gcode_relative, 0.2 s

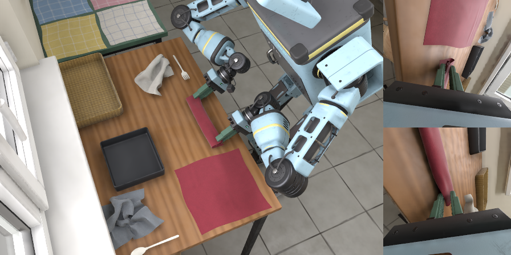R 378 -110 23, 81 -2 -59, 58 -2 81, 17. L 382 104 21, 82 -1 -58, 58 -1 82, 12. Base. Camera 769 722 1148, -23 -52 -83, -92 40 0

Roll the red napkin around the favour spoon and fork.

T1 G91 G1 X0.0 Y0.0 Z0.0 A0.0 B0.0 C0.0 S12.2
T2 G91 G1 X0.0 Y0.0 Z0.0 A0.0 B0.0 C0.0 S12.2
